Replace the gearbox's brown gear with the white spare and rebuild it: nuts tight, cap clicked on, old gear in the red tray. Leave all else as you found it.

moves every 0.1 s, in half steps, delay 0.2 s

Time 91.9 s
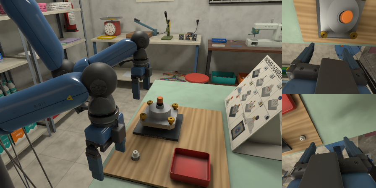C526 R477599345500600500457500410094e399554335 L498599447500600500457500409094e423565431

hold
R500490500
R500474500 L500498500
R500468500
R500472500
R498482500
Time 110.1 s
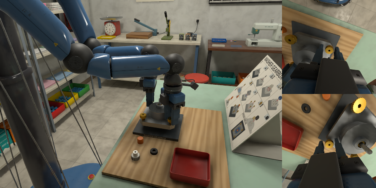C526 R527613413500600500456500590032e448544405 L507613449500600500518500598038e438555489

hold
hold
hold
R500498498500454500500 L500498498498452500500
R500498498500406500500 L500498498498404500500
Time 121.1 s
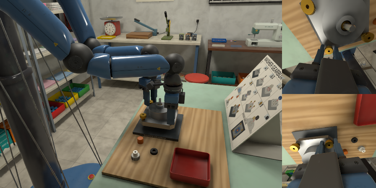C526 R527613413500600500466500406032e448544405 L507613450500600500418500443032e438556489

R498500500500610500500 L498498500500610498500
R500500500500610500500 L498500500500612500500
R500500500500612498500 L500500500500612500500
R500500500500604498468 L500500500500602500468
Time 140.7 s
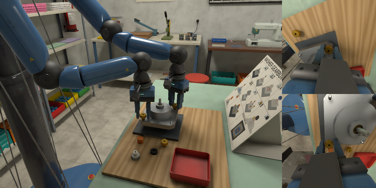C526 R499613422500600500598500480032e421558405 L535613441500600500563500422032e466535476

R500498500500610500500 L500500500500610500500
R500498500500610500500 L498498500500612500500
R500500500500612500500 L498498500500612500500
R500500500500612500500 L500500500500610500500
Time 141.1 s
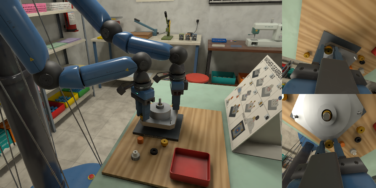C526 R499613422500600500549500413032e421558405 L535613441500600500483500401032e466535476

R500498500500610500500 L500500500500610500500
R500498500502610500500 L500498500500612500500
R500500500502612500500 L500500500502612500500
R498500500500612500500 L500500500502610500500
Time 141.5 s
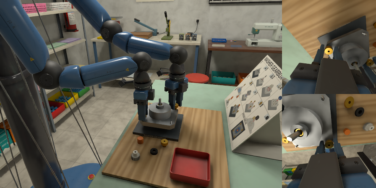C526 R499613422500600500466500406032e421558405 L535613441500600500414500448032e466535476

R498500500500610500500 L498500500500610500500
R500500500500610500500 L498498500500612500500
R500500500500602500468 L500498500500602500468
R500498502500564500500 L500500500500562500500
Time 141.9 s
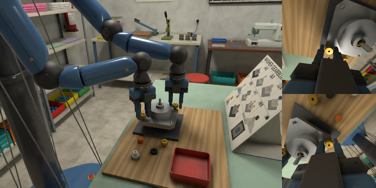C526 R499613422500600500407500464032e421558405 L535613441500600500405500531032e466535476

R500498502500522500500 L500500500500522500500
R500500500
hold
hold
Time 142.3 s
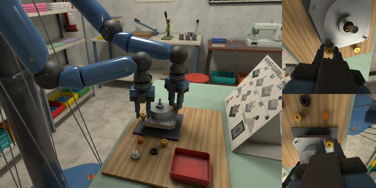C526 R499613422500600500401500513029e421558405 L535613441500600500431500573030e467535476

R500500500500492500500 L502500498498492498500
R500500500500452500500 L502498498498452498500
R500500500500410500500 L502498498500410500500
R500500500500392500500 L500500498500392500500
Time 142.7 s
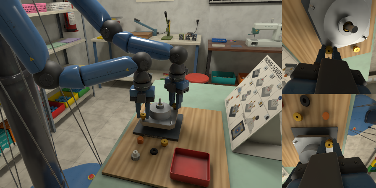C526 R499613422500600500401500511026e421558405 L535613441500600500430500571025e466535476

R500500500500390500500 L500500498500388500500
R500500500500390500500 L500500498500388500500
R500500500500390500500 L502500500500390500500
R500500500500388500500 L500498500500390500500
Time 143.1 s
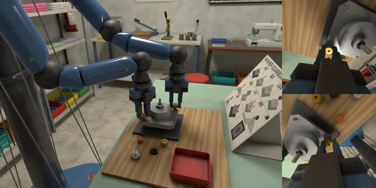C526 R499613422500600500421500439026e421558405 L535613441500600500400500503025e466535476

R500500500500388500500 L500498500500388500500
R500500500500390500500 L500498500500388500500
R500500500500390500500 L500500500500390500500
R500500500500388500500 L500500500500390500500
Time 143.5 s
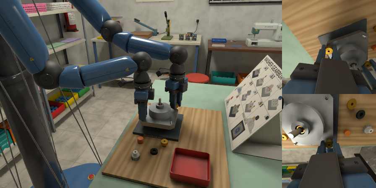C526 R499613422500600500495500400026e421558405 L535613441500600500433500426024e466535476

R500500500500388500500 L500500498500388500500
R500500500500390500500 L500498498500388500500
R500500502500390500500 L500498498500390500500
R500500502500388500500 L500498498500390500500
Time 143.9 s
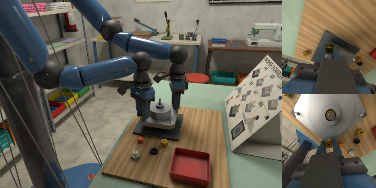C526 R499613422500600500572500431026e421558405 L535613441500600500512500401024e467535476

R500500502500388500500 L500500498500388500500
R500500502500390500500 L500500498500388500500
R500500502500388500500 L500500498500388500500
R500500502500388500500 L500498496500390500500
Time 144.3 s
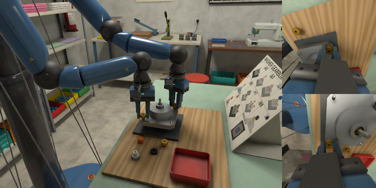C526 R499613422500600500600500508026e421558405 L535613441500600500583500444024e466535476

R498500502500390500500 L500498496500390500500
R498500500500388500500 L502500496500388500500
R498500500500396500510 L502500496500398500510
R498500500500436500506 L502500498500436500508
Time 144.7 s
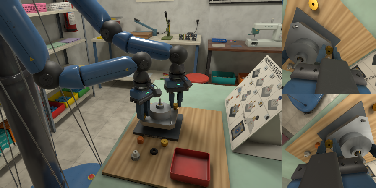C526 R499613422500600500559500581026e421558405 L535613441500600500597500526024e466535476

hold
hold
R498500500500500502500
L498498500500500500500
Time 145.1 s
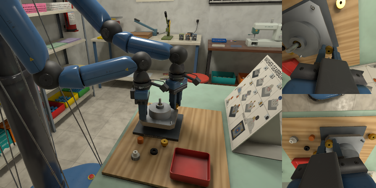C526 R499613422501600500513500599027e421558405 L535613441500600500573500569031e466535476

L498498500
hold
hold
R500500500500548498500 L500500500500548500500
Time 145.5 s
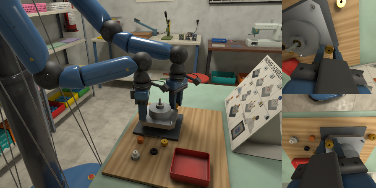C526 R499613422500600500513500599032e421558405 L535613441500600500573500569032e466535476

R500500500500596500500 L500500502500596500500
R500500500500610500500 L500500502500610500500
R500498500500610500500 L500500500500610500500
R500498500500610500500 L500498500500610500500
